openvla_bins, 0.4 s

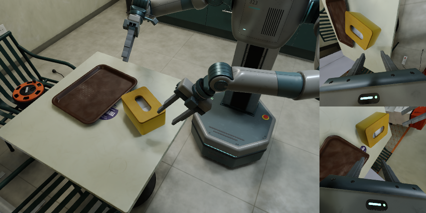R -150 -216 1035, -26 96 -6, 9 -4 -100, 65. L 30 34 883, -59 47 65, 75 61 24, 61. Camera 823, -2 -68 -73

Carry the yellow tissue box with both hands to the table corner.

118 190 151 117 159 157 130 104 147 147 140 83 151 121
